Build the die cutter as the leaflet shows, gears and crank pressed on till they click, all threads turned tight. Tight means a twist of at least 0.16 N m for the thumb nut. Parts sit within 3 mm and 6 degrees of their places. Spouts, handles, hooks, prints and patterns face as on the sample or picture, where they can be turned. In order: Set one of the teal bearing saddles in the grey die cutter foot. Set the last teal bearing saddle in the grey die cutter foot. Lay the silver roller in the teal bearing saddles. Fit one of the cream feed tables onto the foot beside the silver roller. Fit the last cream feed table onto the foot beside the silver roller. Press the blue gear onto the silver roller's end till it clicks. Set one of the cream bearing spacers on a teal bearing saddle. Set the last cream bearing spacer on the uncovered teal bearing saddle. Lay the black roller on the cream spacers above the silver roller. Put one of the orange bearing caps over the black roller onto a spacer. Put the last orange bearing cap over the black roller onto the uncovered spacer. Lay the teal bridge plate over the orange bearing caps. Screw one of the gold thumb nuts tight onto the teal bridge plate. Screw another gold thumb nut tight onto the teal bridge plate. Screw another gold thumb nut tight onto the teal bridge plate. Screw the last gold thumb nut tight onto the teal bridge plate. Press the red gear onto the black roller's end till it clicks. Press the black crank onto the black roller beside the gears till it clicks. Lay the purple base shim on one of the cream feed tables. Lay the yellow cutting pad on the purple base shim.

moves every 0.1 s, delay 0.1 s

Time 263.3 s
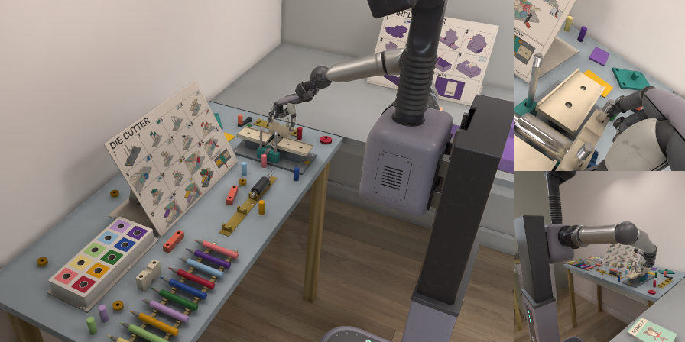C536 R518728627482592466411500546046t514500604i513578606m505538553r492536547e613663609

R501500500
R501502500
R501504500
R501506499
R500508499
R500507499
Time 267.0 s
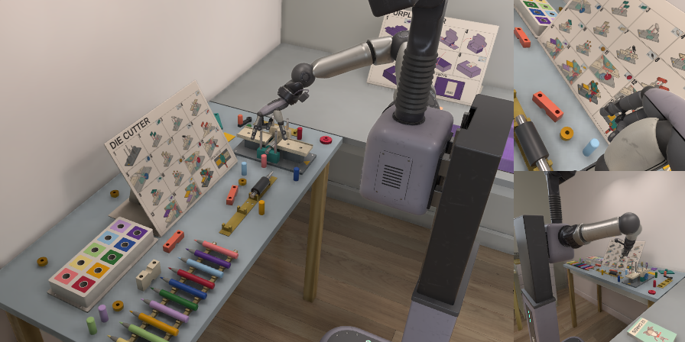C536 R507713583501592462400500498056t513492604i513586605m505536562r492534555e600653610

R479500423500470500500
R479500423500470500500
R480500423500470500500e437503485
R480500422500471500500
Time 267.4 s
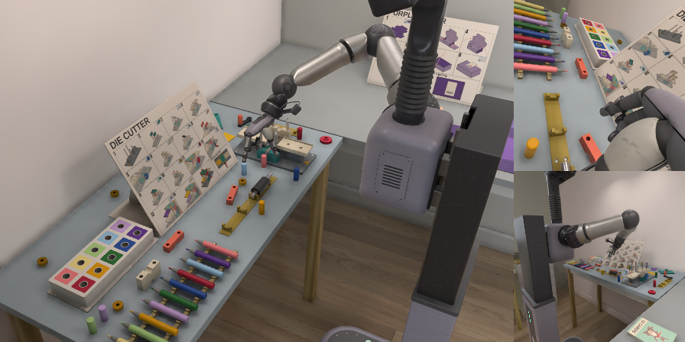C536 R500713557514593465407501464056t513492604i513586605m505536562r492534555e580648608

R480501422499472500500
R480501422499473501500
R480502423499474501500
R480503423500475501500
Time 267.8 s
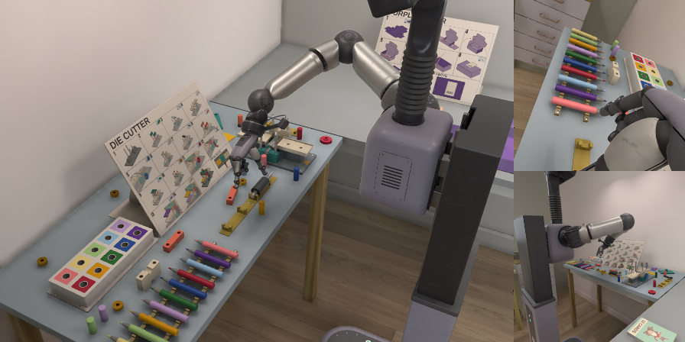C536 R494713532525592471424501436056t513492604i513586605m505536562r492534555e558650600

R481504427500477500500e446518452
R484504434500481500500e454518452
R487504446500485501500
R491503460500490501500
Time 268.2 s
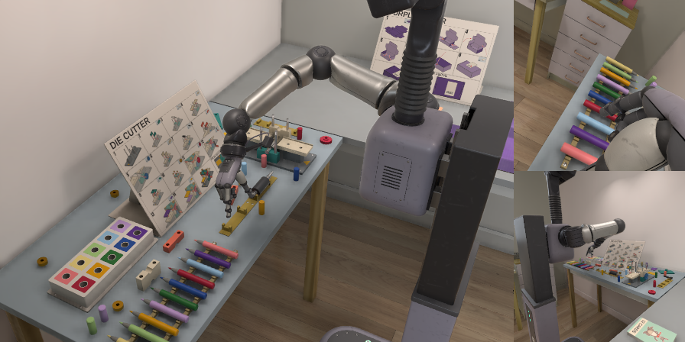C536 R488714508532592479444501417056t513492604i513586605m505536562r492534555e539655584

R495503475500494501500
R498501487
hold
hold
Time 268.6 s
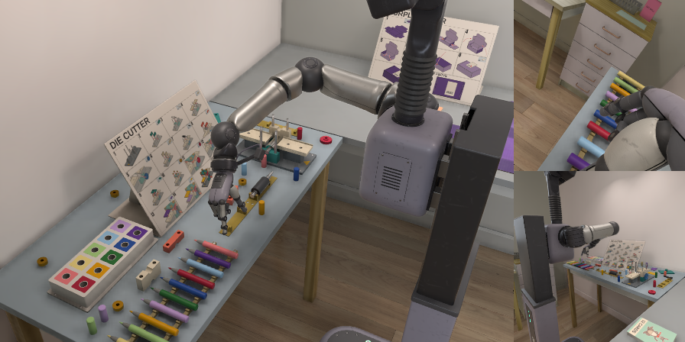C536 R485715497533593483452500412056t513492604i513586605m505536562r492534555e533658575

R500500500500500500500
hold
hold
B501500500
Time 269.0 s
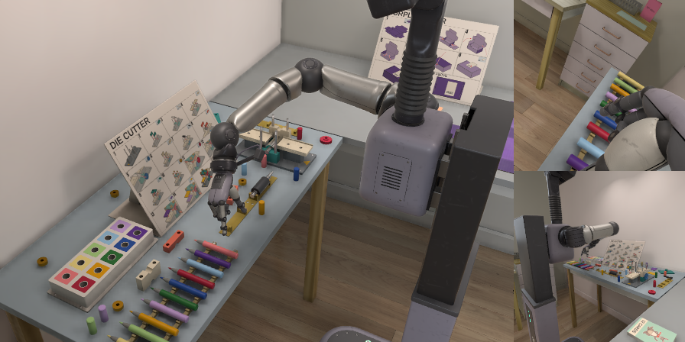C536 R485716497533593482452500412056t513492604i513586605m505536562r492534555e533658575

B506504500
B515512500
B526522500
B535530500
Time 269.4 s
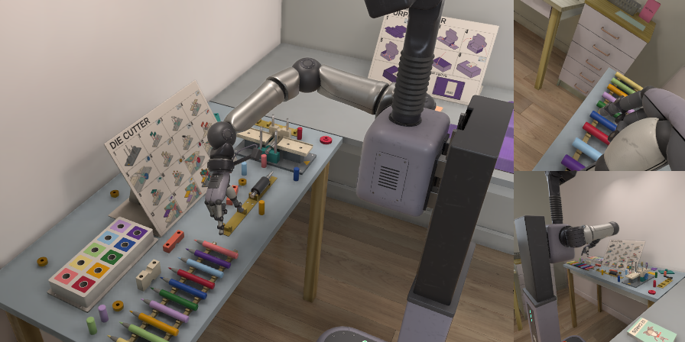C536 R482715497533593482452500412056t513492604i513586605m505536562r492534555e530658574

B543536500
B548540500
B551542500
B550541500
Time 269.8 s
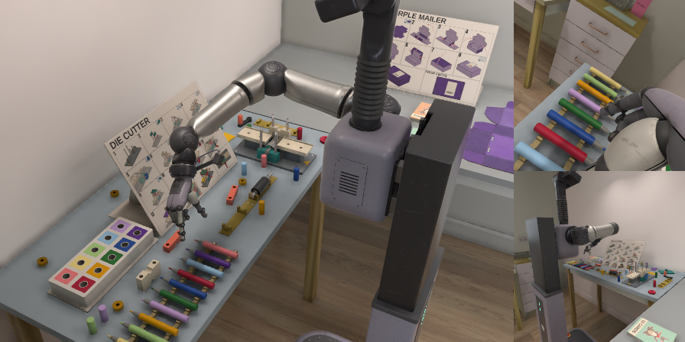C536 R458715492533593482452500412056t513492604i513586605m505536562r492534555e509658570

B547539500
B541534500
B534528500
B524520500
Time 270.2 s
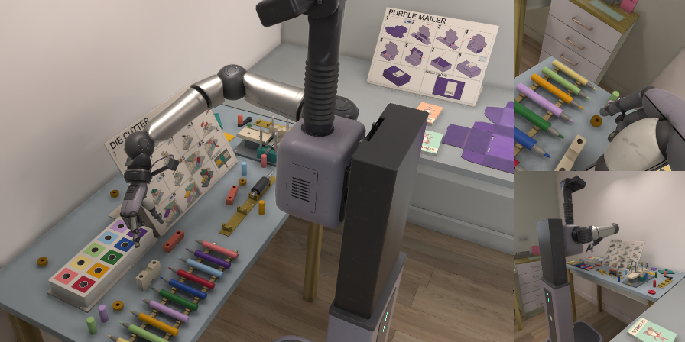C536 R434716487534593483453501412056t513492604i513586605m505536562r492534555e484658565

B514511500
hold
hold
hold
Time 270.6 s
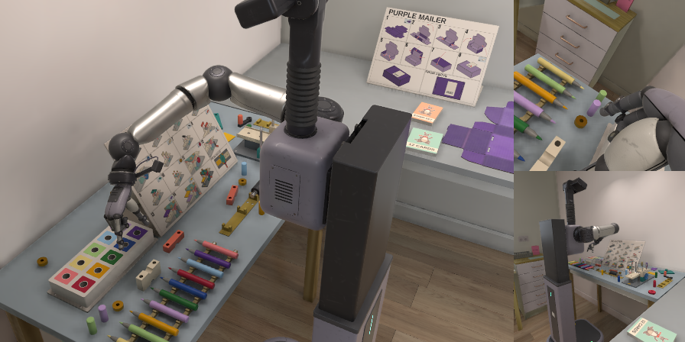C536 R427716486533593483453501412056t513492604i513586605m505536562r492534555e476658563

hold
hold
hold
hold
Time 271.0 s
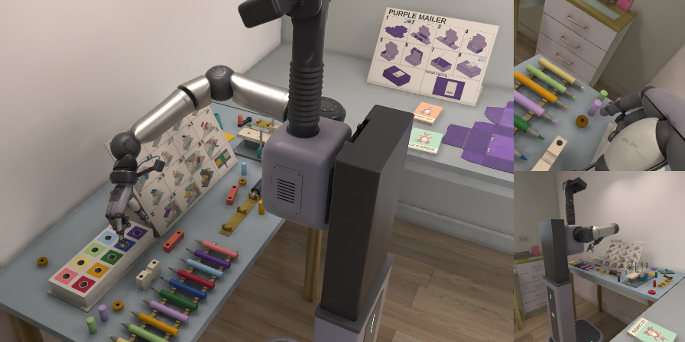C536 R428716486533593482452500412056t513492604i513586605m505536562r492534555e476658563

hold
R501503499
R500509498
R500519498
R500526498
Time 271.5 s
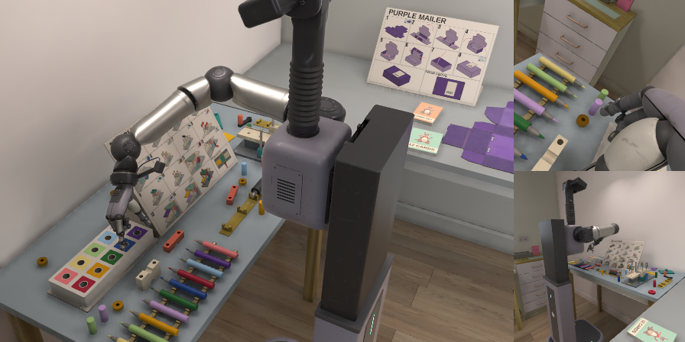C536 R428717486533593482452500412056t513492604i513586605m505536562r492534555e476659563

R501527498
R501522498
R501513499
hold
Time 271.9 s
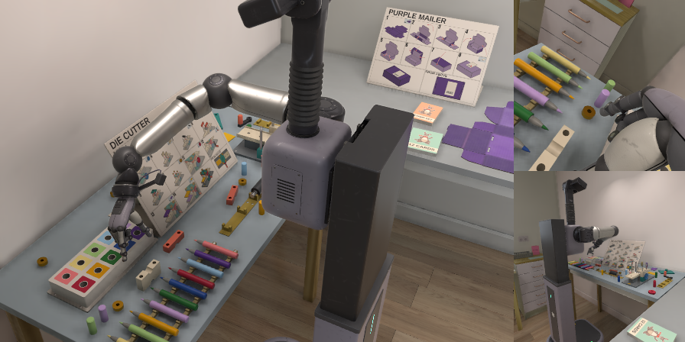C536 R428725485533593482453500412056t513492604i513586605m505536562r492534555e475663562

hold
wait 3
R503505496
R507512493
R511521489
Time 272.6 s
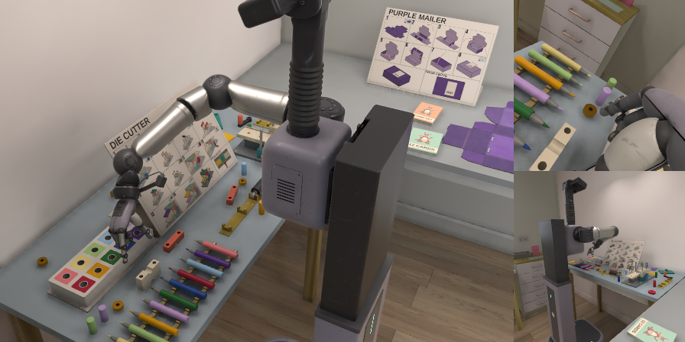C536 R428726485533593482452500412056t513492604i513586605m505536562r492534555e475664562

R513526488
R512527490
R509526493
R505522496
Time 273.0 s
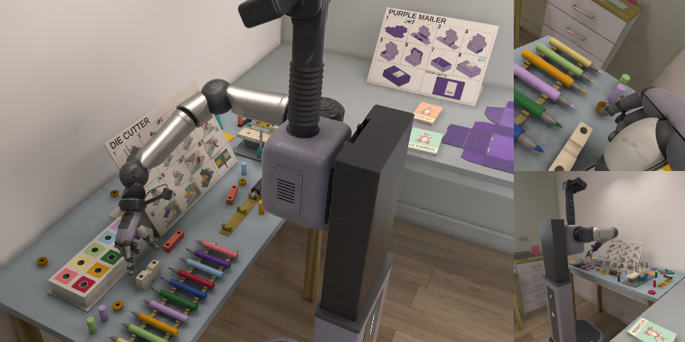C536 R432734482533593483453500412056t513492604i513586605m505536562r492534555e474667561

R502519498
R501512499
hold
hold
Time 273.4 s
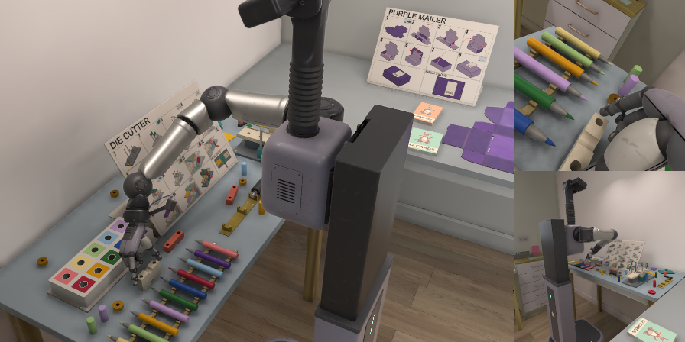C536 R433741481533593482453500412056t513492604i513586605m505536562r492534555e473671559

Rt500505500i500495500
Rt500506500i500494500
Rt500505500i500495500
Rt500505500i500495500
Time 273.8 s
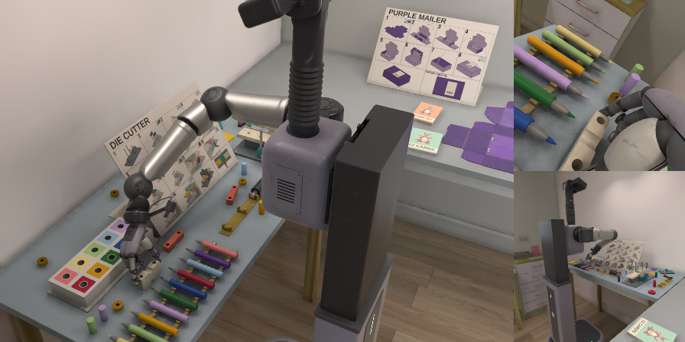C536 R433742481533593482452500412049t513497605i513581605m505536562r492534555e473671559

hold
Rt500511501i500489501m500500498r500500499
Rt501518501i501482501m500500497r500500497
Rt501520501i501480501
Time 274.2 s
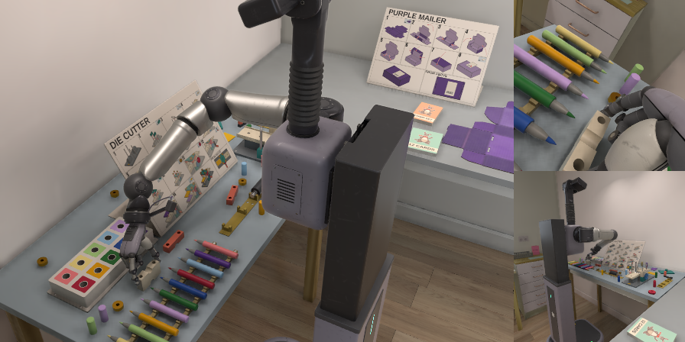C536 R433742481533593482453500412046t513499604i513579605m505536562r492534555e473671559

Rt501521500i501479500m500500497
Rr500500498
Ri501479499m500500497r500500498
Rr500500498
hold
Rm500500498r500500498
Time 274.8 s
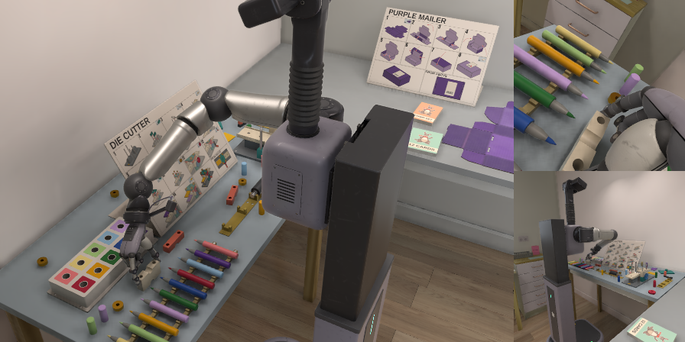C536 R433742481533593482452500412045t513500605i513577605m505536556r492534550e473671559

hold
R501495499
R501487499m500501498r500501499
R500476499e502489505
R500466500e503483507
R500464500r500501499e504481507
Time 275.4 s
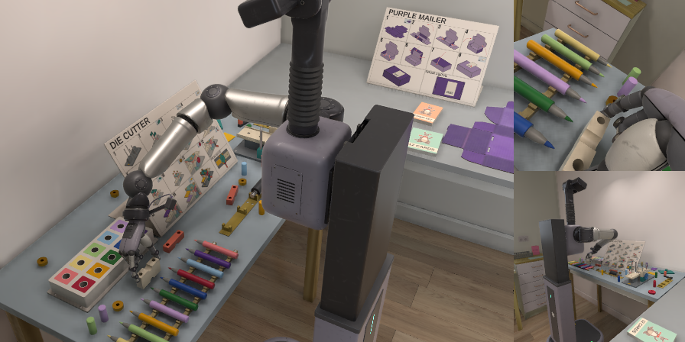C536 R433738481533593482452500412045t513500605i513577605m505537553r492535548e474669560

R501467500e503480505
R501478499
R501487499
hold
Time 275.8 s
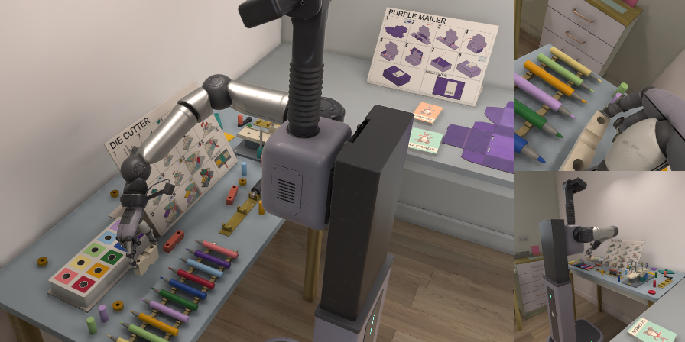C536 R433728481533593482452500412045t513500605i513577605m505537553r492536547e475663562

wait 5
R501500499
hold
hold
B498498500
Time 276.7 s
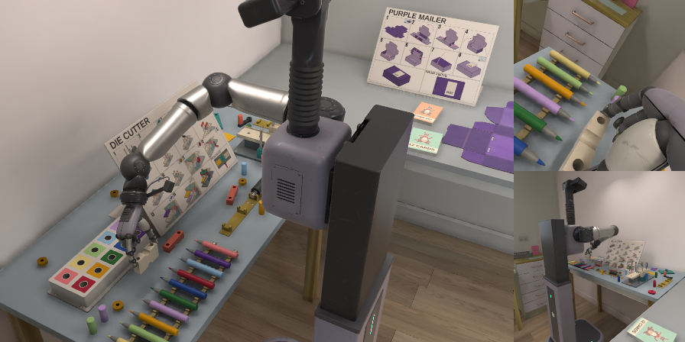C536 R433727481533593482452500412045t513500605i513577605m505537553r492536547e475663562

B491492500
B481484500
B471475500
B463467500
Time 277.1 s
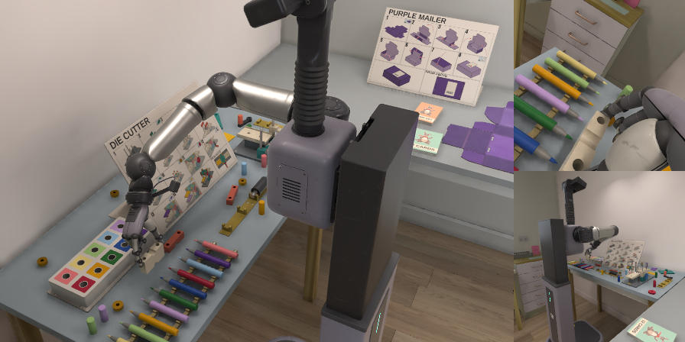C536 R436727482534593483453501412045t513500605i513577605m505537553r492536547e479662563

B457461500
B452457500
B450455500
B449455500
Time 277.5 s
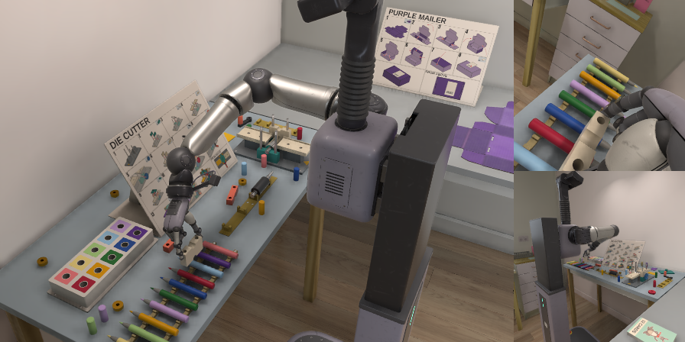C536 R463727488533593483453500412045t513500605i513577605m505537553r492536547e501662568

B451457500
B455460500
B461465500
B468471500
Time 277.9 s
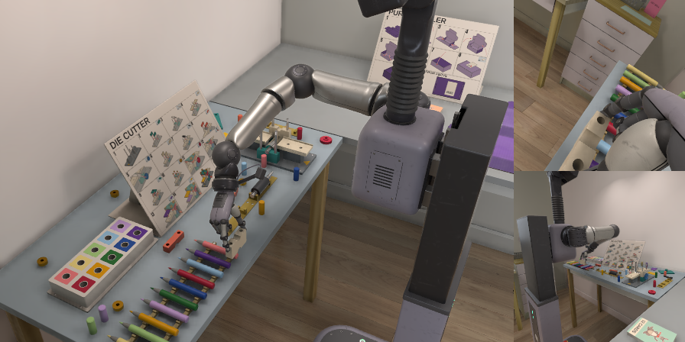C536 R486727493533593482452500412045t513500605i513577605m505537553r492536547e527663574

B477479500
R498501499 B487488500
hold
hold
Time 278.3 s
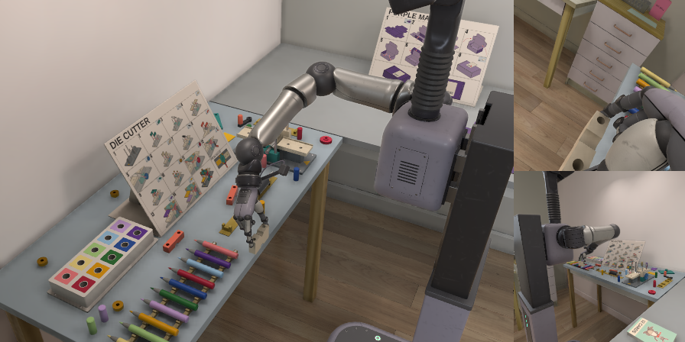C536 R500726497533593482452500412045t513500605i513577605m505537553r492536547e540663578

hold
hold
hold
hold
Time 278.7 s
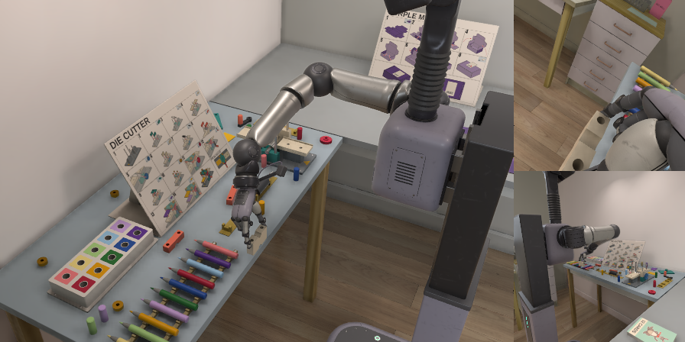C536 R498727497533593482453500412045t513500605i513577605m505537553r492536547e540663578

hold
hold
R501497507500502500500
R502495517500505500500
R504491532500510500500
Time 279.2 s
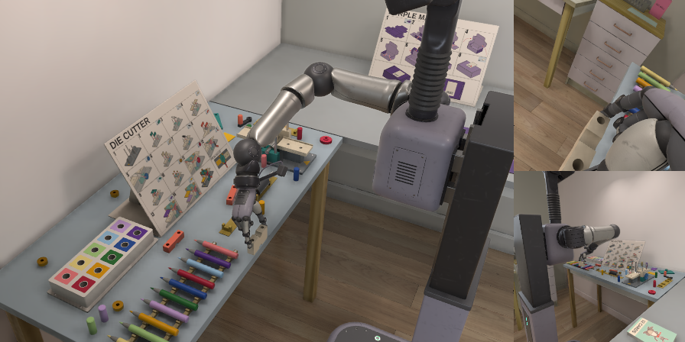C536 R499727497533593482452500412045t513500605i513577605m505537553r492536547e541662578

R505488544500515500500
R506485557500520500500
R507483566500525500500
R508483571500528500500
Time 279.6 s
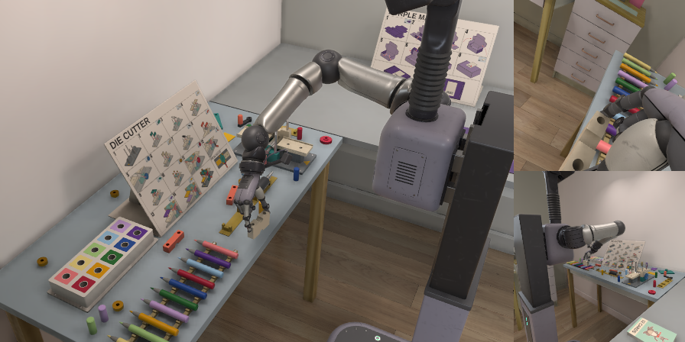C536 R500724508531593478442500418045t513500605i513577605m505537553r492536547e548657588

R508483573500530500500e555471538
R508483574500532500500e556472531
R508483574500533499500e557472525
R508483574500534499500e555471517
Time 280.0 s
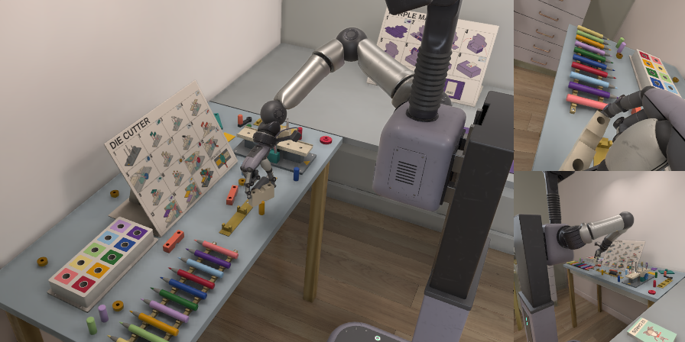C536 R502718534521593469416500445045t513500605i513577605m505537553r492536547e565647602

R508484573501534500500e551472510
R508485573501534500500e548472505
R508485573501533500500e543473500
R508486574500533500500e538475496
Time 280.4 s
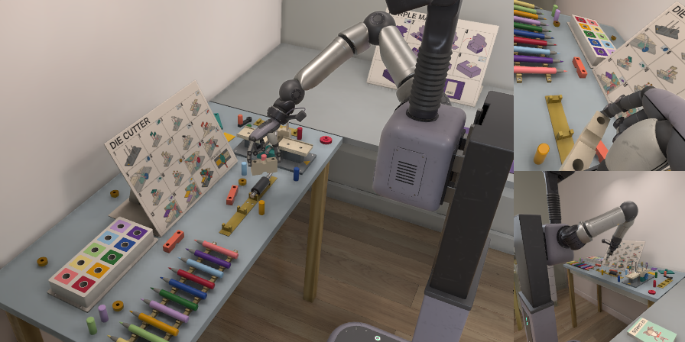C536 R504713559507593463402500482045t513500605i513577605m505537553r492536547e583638607

R508487574501532500500e532477493
R508488573501531499500e526481492
R507489571501528499500e520485493
R506492565501524499500
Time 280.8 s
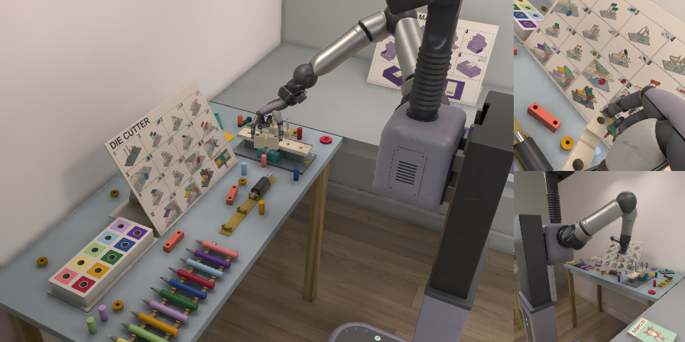C536 R506709584493592463402500519045t513500605i513577605m505537553r492536547e595630606

R505495556501520500500
R504498543501514500500
R503499530501510500500
R501500516
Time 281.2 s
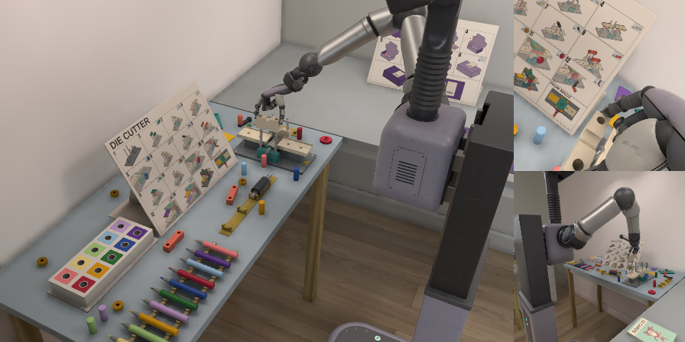C536 R507707604484593465410500543045t513500605i513577605m505537553r492536547e599628605

hold
hold
R500499499
hold
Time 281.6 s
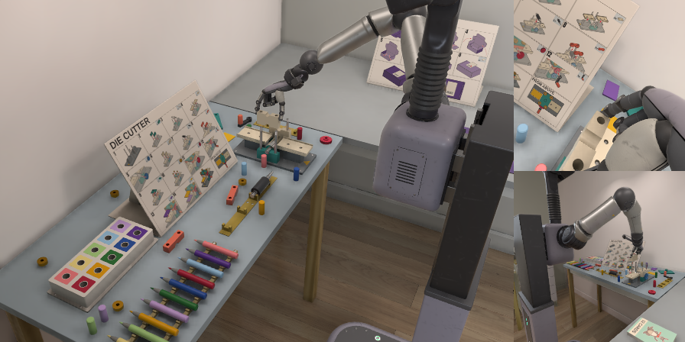C536 R508707608483593467412500547045t513500605i513577605m505537553r492536547e599628605

hold
hold
hold
R499499498
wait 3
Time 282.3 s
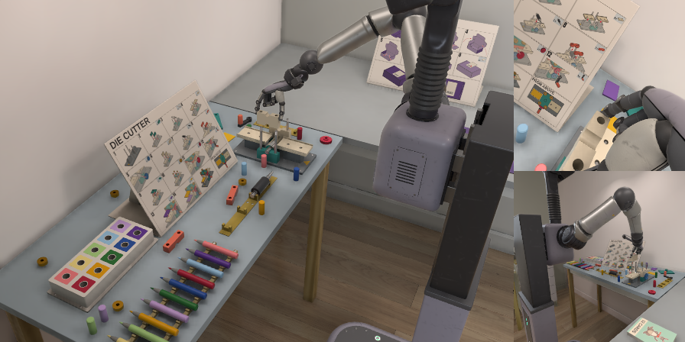C536 R508707608483593467411500547045t513500605i513577605m505537553r492536547e599628605

hold
R500500499
R500502499
R500504499501501500500
R500506500
R500506499
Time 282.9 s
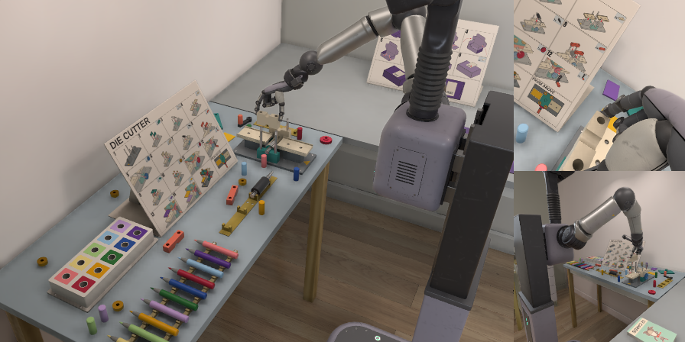C536 R507708608483593467412500547045t513500605i513577605m505537553r492536547e599628605

R500507499
R500506499
R500507499
R500506499
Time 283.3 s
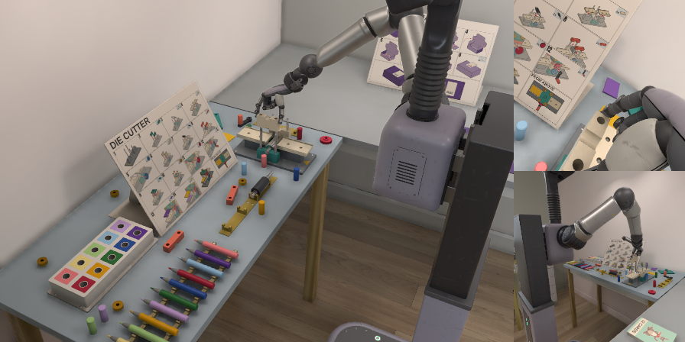C536 R507710608483593468412500547045t513500605i513577605m505537553r492536547e597628604

R500506499
R500506499
R500506499
R500506499
